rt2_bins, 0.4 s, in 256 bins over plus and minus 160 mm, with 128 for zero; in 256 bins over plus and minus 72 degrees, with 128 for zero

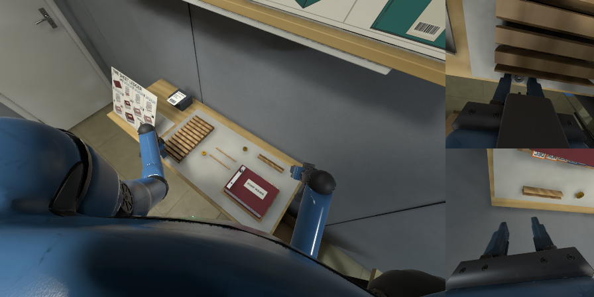R 460 -217 208, 54 0 -84, 0 100 0, 44. L 440 495 24, 0 0 -100, -38 -93 0, 32. Base. Head 17 60. Camera 94 19 887, 48 14 -86, 29 -96 0

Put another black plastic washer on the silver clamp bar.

0 128 128 128 128 128 128 136 128 129 127 128 128 128 184 128 128 128 128 128
